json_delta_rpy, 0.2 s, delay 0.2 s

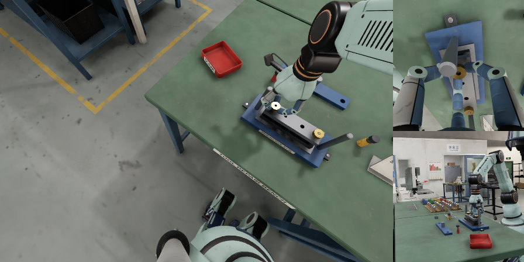R 379 214 85, -1 0 -100, 74 -67 0, 22, tips 0 -20 146, 16 10 146, -17 8 145. Base. Camera 25 245 534, 28 22 -93, 62 -78 0

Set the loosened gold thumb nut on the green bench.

{"arm": {"position": {"x": -0.2, "y": -0.2, "z": 4.0}, "rotation": {"roll": 0.0, "pitch": 0.0, "yaw": 4.4}, "grip": 0.04, "thumb": {"thumb_x": 0.0, "thumb_y": 2.0, "thumb_z": -2.0}, "index": {"index_x": -0.8, "index_y": -3.0, "index_z": -2.2}, "middle": {"middle_x": 3.2, "middle_y": 1.2, "middle_z": -1.4}}}
